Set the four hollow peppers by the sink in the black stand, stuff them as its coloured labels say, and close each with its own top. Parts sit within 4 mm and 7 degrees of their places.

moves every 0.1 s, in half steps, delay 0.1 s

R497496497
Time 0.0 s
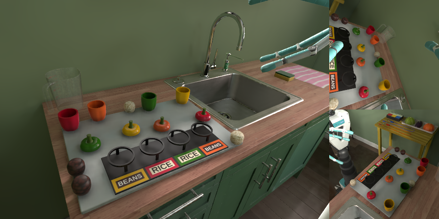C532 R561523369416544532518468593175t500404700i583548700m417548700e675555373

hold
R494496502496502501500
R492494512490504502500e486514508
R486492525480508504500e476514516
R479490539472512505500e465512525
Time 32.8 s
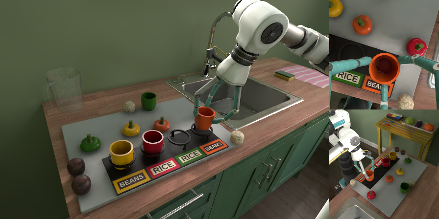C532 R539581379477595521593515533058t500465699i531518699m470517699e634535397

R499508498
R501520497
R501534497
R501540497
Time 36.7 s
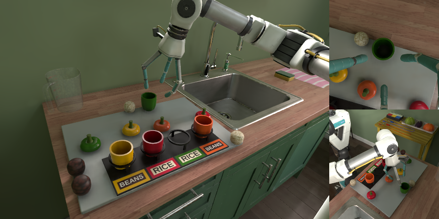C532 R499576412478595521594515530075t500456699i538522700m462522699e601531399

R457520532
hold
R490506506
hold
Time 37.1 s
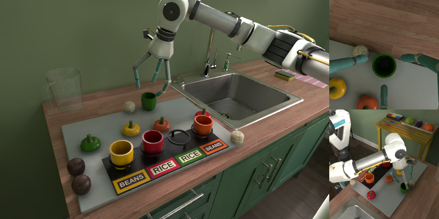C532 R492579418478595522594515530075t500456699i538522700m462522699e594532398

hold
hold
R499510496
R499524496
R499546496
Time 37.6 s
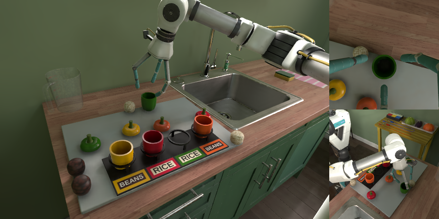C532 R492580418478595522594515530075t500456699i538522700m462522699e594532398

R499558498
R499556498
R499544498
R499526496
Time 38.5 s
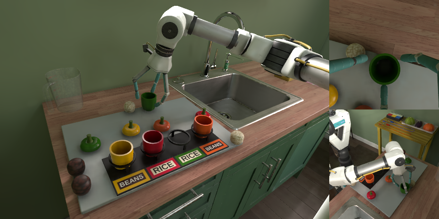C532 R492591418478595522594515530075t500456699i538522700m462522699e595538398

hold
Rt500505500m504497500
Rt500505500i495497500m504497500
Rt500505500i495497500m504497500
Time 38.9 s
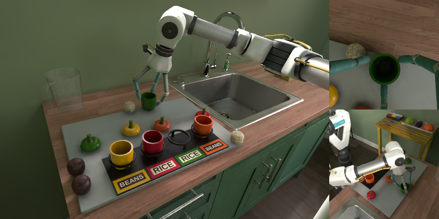C532 R492591418478595522594515530065t500461699i533519700m466520700e595538398

Rt500505500i495497500m505498500
Rt500501500i498499500m502500500
Rt500505499i493496498m507497499
Rt500507499i489494498m510494498
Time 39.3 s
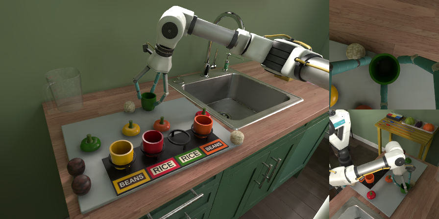C532 R491591418478595522594515530060t500465700i532518700m468519700e595538398

hold
R500492496t500506499i490495498
R500478496m509495498
R506454487
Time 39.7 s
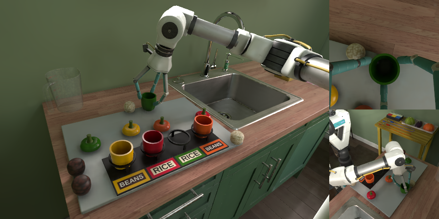C532 R492591418478595522594515530058t500466699i530517700m468518700e595538398

R512428476500498500500
R526414451500496500500
R540418422500492500500
R555438394500490500500
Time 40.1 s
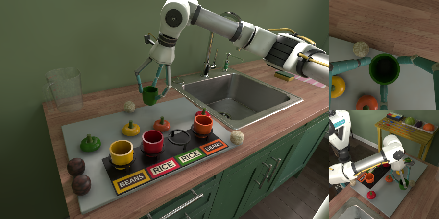C532 R494581414477595522594515531058t500466699i530517700m468518700e596534398

R563460378500490500500
R568480369500488500500
R572492368499488498500
R571500366499488498500
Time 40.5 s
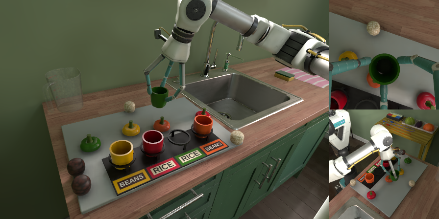C532 R503575397475595521592516536058t500466699i530517700m468518700e603531399

R571504366497488499500
R566512374497490499500
R559520388497492499500
R545530413499494498500
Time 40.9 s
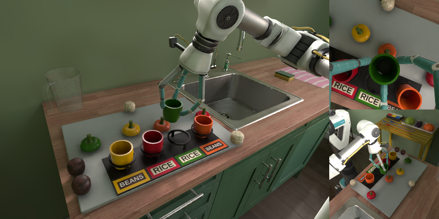C532 R514576377474595519590516541058t500466699i530517700m468518700e608532399

R530534441
R516528465
R508518482499498498500
hold
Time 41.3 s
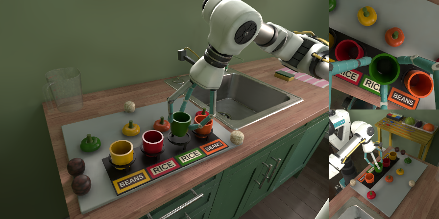C532 R519580368474595519589516543058t500466699i530517700m468518700e610535399

hold
hold
hold
R497508499
R497520499
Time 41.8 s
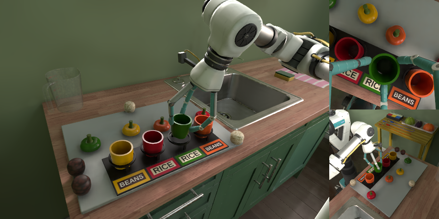C532 R519581367474595518589515544058t500466699i530517700m468518700e610535399

R497534499i491494498m510496498
R499542498e517520500
R499538496
R499530496
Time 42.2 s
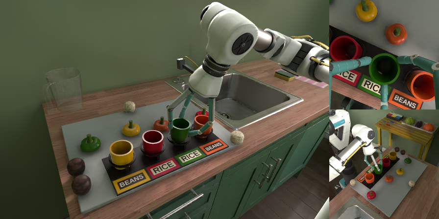C532 R519587367475595518589515544058t500466699i531517700m469518699e610538399

hold
hold
hold
hold
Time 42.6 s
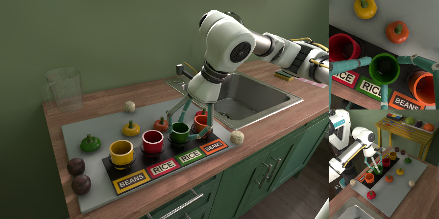C532 R519590367474595518589515544058t500466699i531517700m469518699e611539399

Rt500504499i493497499m506497499
Rt500501500i498499500m502499500
Rt500499500i501500500m499500500
Rt500499500i501500500m499501500
Rt500498500i501501500m498501500
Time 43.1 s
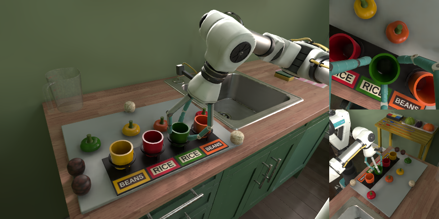C532 R519590367474595518589515544061t500464699i532518700m468518700e611539399

Rt500498500i502501500m498501500
Rt500494500i505503500m496503500
Rt500493500i506504500m495503500
hold
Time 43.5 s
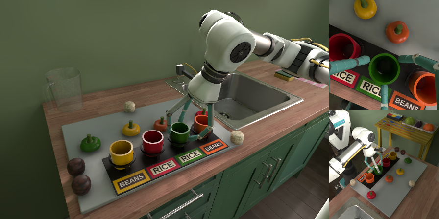C532 R519590367474595518589515544068t500460699i535520700m465521700e611539399

hold
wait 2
R499486498
R499468498
R497436499499500498500
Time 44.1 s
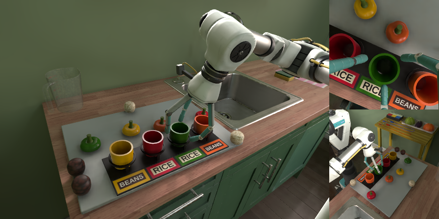C532 R519589367474595518589515544076t500456699i538522700m462522700e611539399

R493414503497502497500
R467418526494502491500
R440438554491504488500
R415472579490504485500
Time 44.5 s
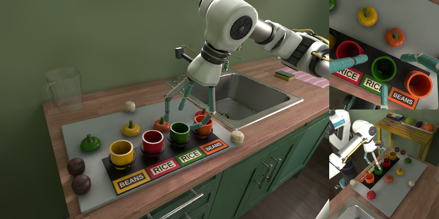C532 R517578369477596517589514543076t500456699i538522700m462522700e608533399

R400498594488504486500
R396514600490504485500
R394522601490504485500
R392524601490504485500
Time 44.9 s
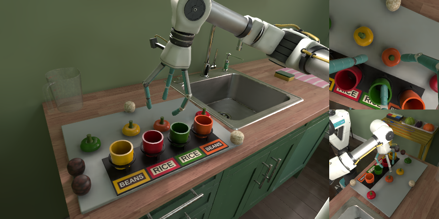C532 R503577383485598510591509540076t500456699i538522700m462522700e597531398

R392526601490504485500
R393528603490504485500
R394528601490504487500
R403528592493502488500
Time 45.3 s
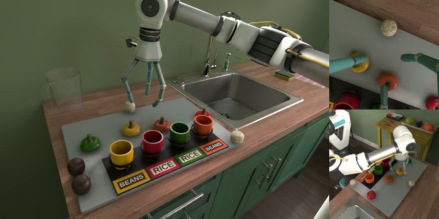C532 R487581399495600503592504538076t500456699i538522700m462522700e580530394

R415526579494502491500
R439526557
R461524537501502497500
R481518518
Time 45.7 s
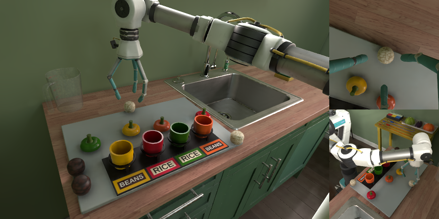C532 R474586410500600499593500537076t500456699i538522700m462522700e560527384

R492510507
hold
hold
hold
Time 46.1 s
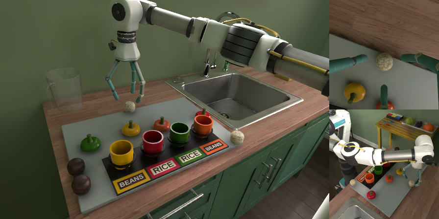C532 R473588412500600500593500536076t500456699i538522700m462522700e556527381

hold
R501508497t500505500i495497499m504497500
R499520498
R499538498t500505500m504497500
R499550496t500505500i496498500m505498500
R500548496t500501500i499500500m502500500
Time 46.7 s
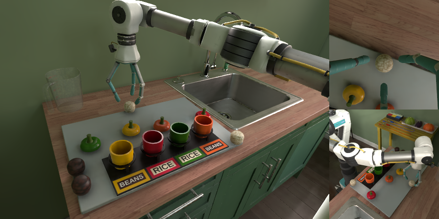C532 R473590413500600500593500536066t500461699i534519699m465520700e556529381

R500538496t500505499i493496499m507496498
R500522496t500502500i499499500m502499500
Rt500503500i497498500m503498500
R499502496t500500501i501501501m499501501
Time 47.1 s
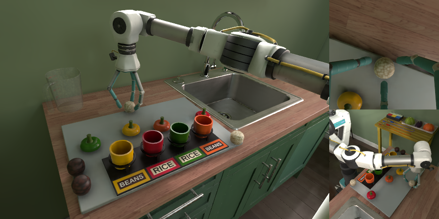C532 R473597413500600500593500536055t500466699i529517699m471517699e557532382

hold
Rt500499500
hold
Rt500504500i498498500m502498500
Rt500505500i496497500m504497500
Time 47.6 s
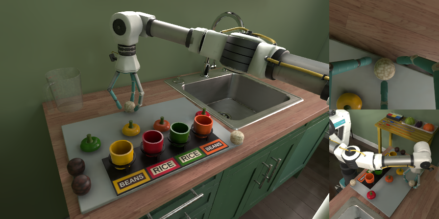C532 R473598413500600500593500536057t500465699i530518700m470517700e557533382

Rt500505500i496497500m504497500
Rt500505500i495498500m505498500
Rt500505500i495498500m505498500
Rt500505500i495498500m504498500
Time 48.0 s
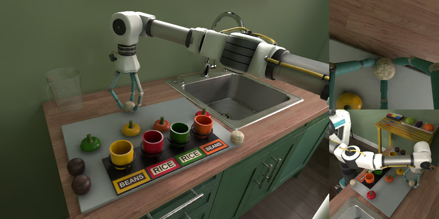C532 R473598413500600500593500536044t500473700i525514700m475514700e557533382

Rt500505500i496497500m504497500
Rt500501499i498499499m502499499
R501498497t500505499i493496498m508496498
Rt500505498i492496497
R501496497i493496498
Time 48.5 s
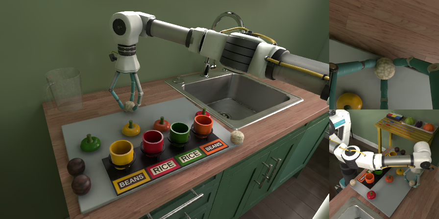C532 R473598413500600500593500536039t500475699i523513700m477513700e557533382

R502484495m507496498
R504468488
R512446470500498500500
R522432446500496500500
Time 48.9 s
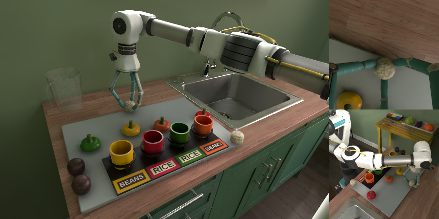C532 R473596412500600500593500536037t500476699i522513699m478513699e557532382

R536430417500494500500
R548438393500492500500
R555450374500490500500
R559460367499490498500e561488529
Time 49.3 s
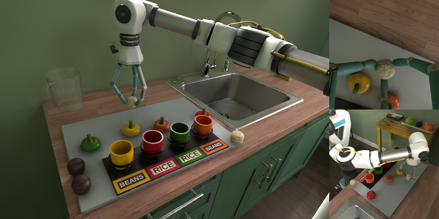C532 R477587402500600501592500539037t500476699i522513699m479513699e564529386

R559466362499490498500e550482523
R561470361499490498500e546464518
R561472361497490499500e540466514
R560476364497490499500e527470509
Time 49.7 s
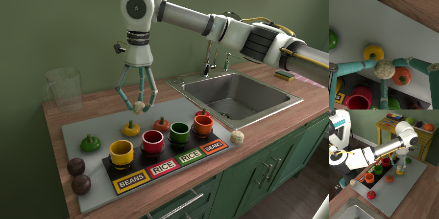C532 R486581383499600501590500544037t500476699i522513699m479513699e573526391

R555482373497490497500e521468504
R548490388e516470502
R537498414e509480501
R526508440497498499500e507492501
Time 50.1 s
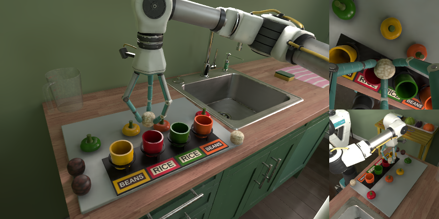C532 R495578363500600501587500549036t500476699i522513699m479513699e577521392

R514508466
R506506483
hold
hold
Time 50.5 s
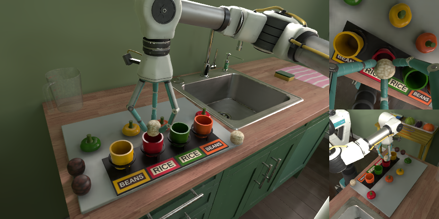C532 R498579356500600500587500549036t500476699i522513699m479512699e578519392

hold
hold
R499506496
R499514496
R499524496
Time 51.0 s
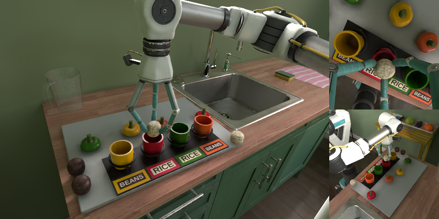C532 R498580356500600500587500549036t500476699i522513699m479512699e578520392

R499530496
R499526496
R499520496
R499512496
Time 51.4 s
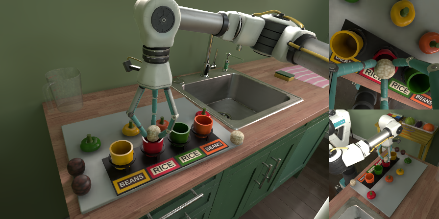C532 R498584355500600500587500549036t500476699i522513699m479512699e578522392

hold
hold
hold
hold
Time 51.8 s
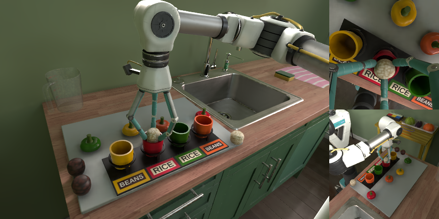C532 R498586355500600500587500549036t500476699i522513699m479512699e578523392

Rt500502500i497498499m503498499
Rt500499500i500500501m500500501
Ri501501500m499501500
Rt500498500i502501500m499501500
Rt500498500i502501499m498501499
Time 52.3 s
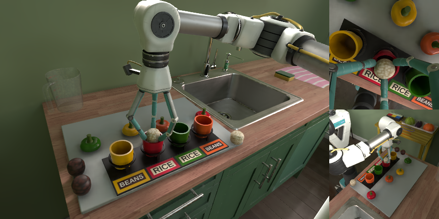C532 R498586355500600500587500549039t500475699i523513700m478513700e578523392

Rt500497500i502501500m498501500
Rt500493500i505503500m494503500
hold
hold
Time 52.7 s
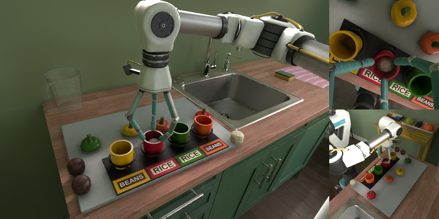C532 R498585355500600500587500549048t500469699i527515699m474515699e578523392

Rm498501500
Rt500499500
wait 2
R491488495
R481478490502498499500
R453470480502496499500
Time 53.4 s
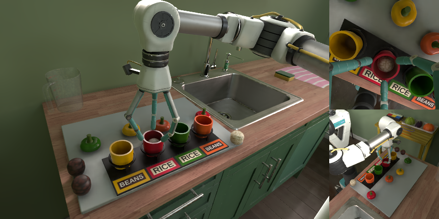C532 R498585355500600500587500549054t500467699i529517699m471517699e578523392

R426470467502492499500
R398474455500488500500
R377482446500484500500
R367488441500480500500
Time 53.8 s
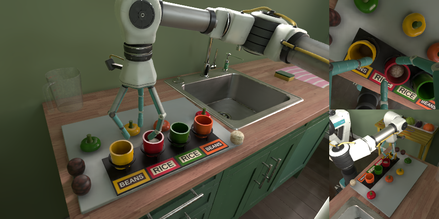C532 R487581351501600500585499553054t500467699i529517699m471517699e568520388

R363494438501478502500
R364500440501478502500
R367506441501480502500
R382520448501482502500
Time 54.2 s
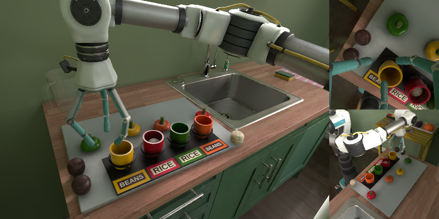C532 R466580342501600500578499562054t500467699i529517699m471517699e550519375

R403534457501484502500
R434540470
R463538483
R483526490
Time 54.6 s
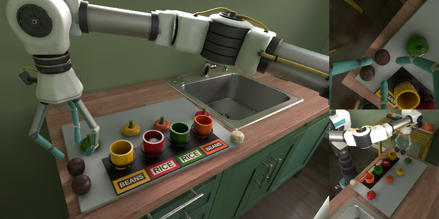C532 R451585336501600500573499568054t500467699i529517699m471517699e536520362

R494514496501498502500
hold
hold
hold
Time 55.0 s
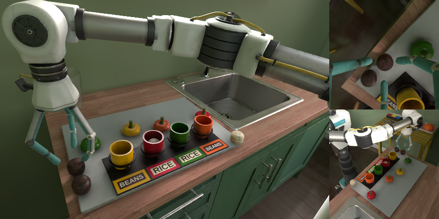C532 R449588335501600500572500569054t500467699i529517699m471517699e535522360

hold
hold
R504498499
R504498500
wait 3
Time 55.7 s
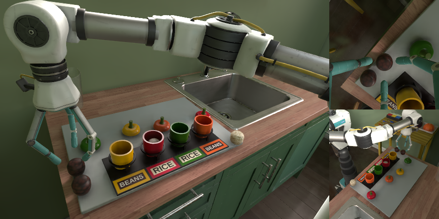C532 R450588336501600500573500569054t500467699i529517699m471517699e535522360

hold
R501508497
R503520497
R503540497
R501550497
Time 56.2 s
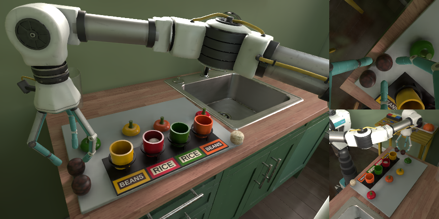C532 R450589336501600500572500569054t500467699i529517699m471517699e535523360

R501548497
R501538497
R501524497
hold
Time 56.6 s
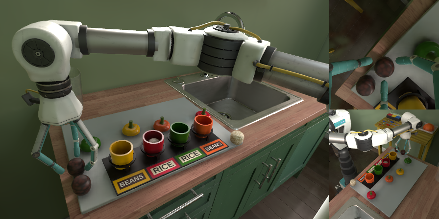C532 R450597335501600500572500569054t500467699i529517699m471517699e535527361

hold
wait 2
Rt500502500i498499500m502499500
Rt500504500i496498500m504498500
hold
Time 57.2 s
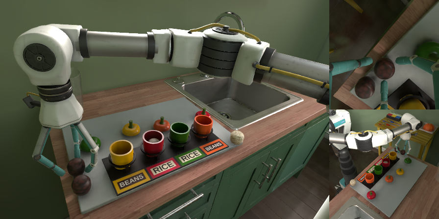C532 R450598335501600500572500569052t500468699i528516699m472516699e535528361

Rt500504500i496498500m504498500
Rt500504500i496498500m504498500
Ri496498500m504498500
Rt500504500i496498500m504498500
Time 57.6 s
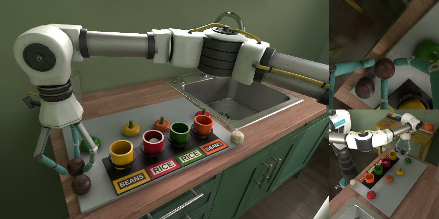C532 R450598335501600500572500569041t500473699i523514699m477514699e535528361

Ri501500500m499500500
Ri496497499m504497499
Rt500504499i493495498m508495498
R501496497i492495498
R501486497t500505499i492496498
R504470499
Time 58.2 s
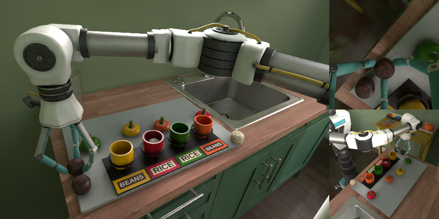C532 R450598335501600500572500569038t500474699i522512699m478513699e535528361

R511446500i492497498
R521424504
R546410512500502500500
R573406520
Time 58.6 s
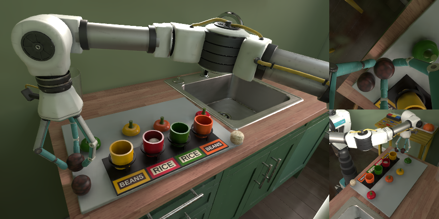C532 R451592336500600500572500569038t500475699i522513699m478513699e536524362

R597424528
R614444532500502500500
R612468533
R602484528
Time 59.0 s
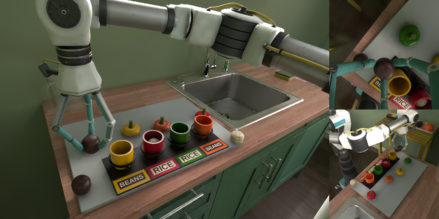C532 R463580339500600500573500568038t500475699i522513699m478513700e546518371

R577498521
R550508512
R526510505
hold
